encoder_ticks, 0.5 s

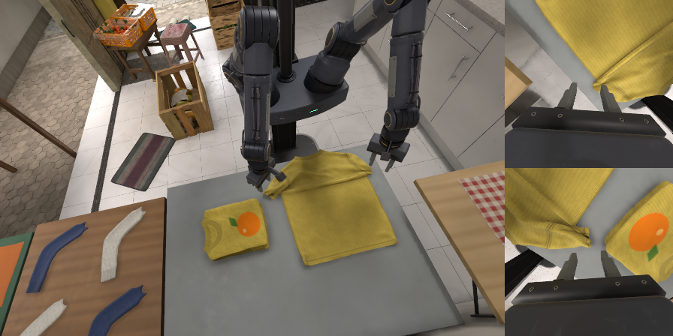R joints -30 50 -46 108 25 34 -68, 446 -223 109, 0 0 -100, 69 -72 0, 45. L joints -17 43 -22 102 -9 31 -39, 496 195 127, 10 -1 -99, -72 -69 -7, 45. Torso joints 573. Base. Camera 866 -241 911, -53 -1 -85, 20 97 -14
1703,2619,1521,3273,2338,2434,1270,45,1855,2543,1799,3205,1948,2406,1605,45,573,0,0,2048

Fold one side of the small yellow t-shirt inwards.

1679,2637,1487,3261,2381,2459,1397,45,1797,2580,1763,3155,1993,2414,1742,45,573,0,0,2048
